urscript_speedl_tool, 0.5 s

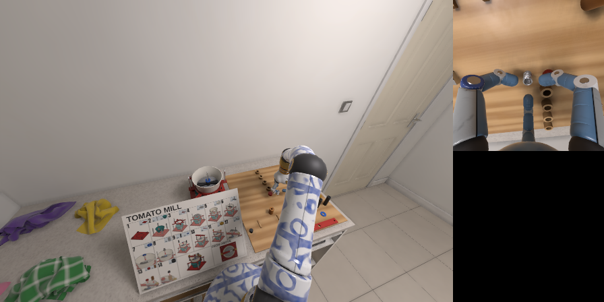R 305 696 598, -2 100 0, -92 -2 39, 37, tips 0 -27 132, 23 13 133, -23 13 132. Base. Camera 1621, 0 57 82, 100 0 0

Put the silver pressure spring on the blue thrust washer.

speedl(in_tool([-0.002, 0.002, 0.027, -0.01, -0.01, 0.00]), a=5)
rq_move(188)
set_thumb([0.000, 0.000, 0.000])
set_index([0.000, 0.000, 0.000])
set_middle([0.000, 0.000, 0.000])
set_base([0.000, 0.000, 0.000])
